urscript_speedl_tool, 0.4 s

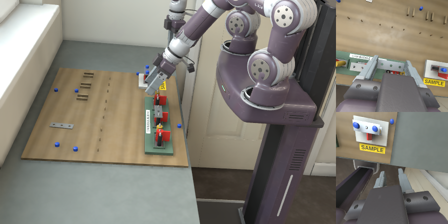R 87 614 1557, 1 100 -1, -38 1 92, 36. L 4 645 1236, -49 87 -2, -5 0 100, 75. Base. Camera 759, 5 52 85, 99 -11 0

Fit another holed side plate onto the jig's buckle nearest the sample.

speedl(in_tool([0.000, 0.001, 0.000, 0.00, 0.00, 0.00]), a=5) # right
rq_move(157) # right
speedl(in_tool([-0.068, 0.050, -0.016, 0.03, 0.01, -0.01]), a=5) # left
rq_move(79) # left
set_base([0.000, 0.000, 0.000])
